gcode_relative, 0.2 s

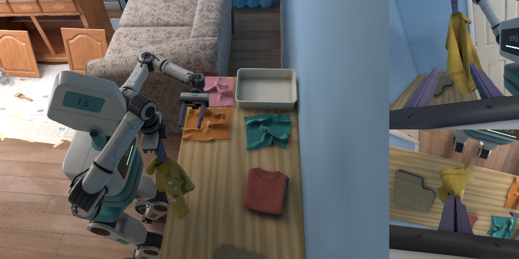R 343 -104 505, 4 -2 -100, -9 100 -3, 3. L 376 170 334, 0 -100 0, -100 0 0, 70. Base. Camera 656 -701 1493, -18 58 -79, 98 14 -11

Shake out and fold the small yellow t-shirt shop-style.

T1 G91 G1 X3.8 Y-2.3 Z-0.3 A-1.9 B-2.2 C5.2 S0.0
T2 G91 G1 X2.1 Y-6.1 Z-5.7
